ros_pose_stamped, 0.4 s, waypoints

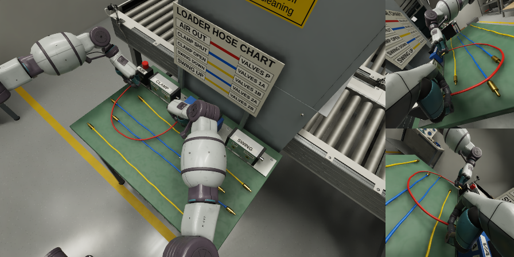R 863 40 893, 13 10 -99, 8 99 11, 0, tips 24 46 134, 28 62 135, 9 56 78. L 864 339 888, 9 -8 -99, -20 97 -10, 0, tips 24 -50 133, 28 -65 135, 8 -56 78. Base. Camera 461 -324 1746, 42 29 -86, 65 -76 6
right_pose: {position: {x: 0.8626, y: 0.0402, z: 0.8933}, orientation: {x: 0.044, y: 0.996, z: 0.051, w: 0.065}}
right_gripper: {position: 0.0000}
right_thumb: {thumb_x: 0.0238, thumb_y: 0.0459, thumb_z: 0.1336}
right_index: {index_x: 0.0282, index_y: 0.0621, index_z: 0.1352}
right_middle: {middle_x: 0.0086, middle_y: 0.0561, middle_z: 0.0784}
left_pose: {position: {x: 0.8639, y: 0.3385, z: 0.8881}, orientation: {x: -0.105, y: 0.993, z: -0.046, w: 0.038}}
left_gripper: {position: 0.0000}
left_thumb: {thumb_x: 0.0237, thumb_y: -0.0501, thumb_z: 0.1331}
left_index: {index_x: 0.0278, index_y: -0.0649, index_z: 0.1352}
left_middle: {middle_x: 0.0084, middle_y: -0.0564, middle_z: 0.0782}
base: {forward: 0.0000, left: 0.0000, turn_left: 0.000}

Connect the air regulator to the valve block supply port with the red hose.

right_pose: {position: {x: 0.8722, y: 0.0409, z: 0.8911}, orientation: {x: 0.044, y: 0.996, z: 0.051, w: 0.065}}
right_thumb: {thumb_x: 0.0258, thumb_y: 0.0551, thumb_z: 0.1294}
right_index: {index_x: 0.0305, index_y: 0.0537, index_z: 0.1299}
right_middle: {middle_x: 0.0086, middle_y: 0.0563, middle_z: 0.0780}
left_pose: {position: {x: 0.8701, y: 0.3380, z: 0.8889}, orientation: {x: -0.105, y: 0.993, z: -0.045, w: 0.034}}
left_thumb: {thumb_x: 0.0251, thumb_y: -0.0584, thumb_z: 0.1287}
left_index: {index_x: 0.0292, index_y: -0.0566, index_z: 0.1307}
left_middle: {middle_x: 0.0084, middle_y: -0.0564, middle_z: 0.0784}
base: {forward: -0.0001, left: 0.0000, turn_left: 0.000}
